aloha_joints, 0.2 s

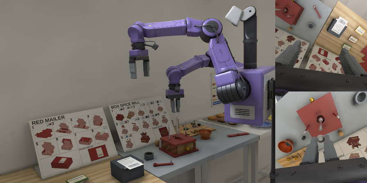R joints 117 3 71 87 93 91 -90, 435 81 235, -1 0 -100, 65 76 0, 18. L joints 164 -13 -33 84 54 -108 4, 467 355 466, 0 0 -100, 0 100 0, 94. Torso joints 829. Base. Camera -265 1341 568, 60 -79 -15, -80 -60 -7
[2.862, -0.233, -0.577, 1.468, 0.949, -1.891, 0.077, 1.00, 2.047, 0.049, 1.247, 1.521, 1.615, 1.583, -1.570, 0.19, 0.829, 0.000, 0.000, 0.000]

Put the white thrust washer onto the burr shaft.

[2.862, -0.233, -0.576, 1.468, 0.949, -1.891, 0.078, 1.00, 2.040, 0.043, 1.246, 1.522, 1.612, 1.575, -1.560, 0.00, 0.829, 0.000, 0.000, 0.000]
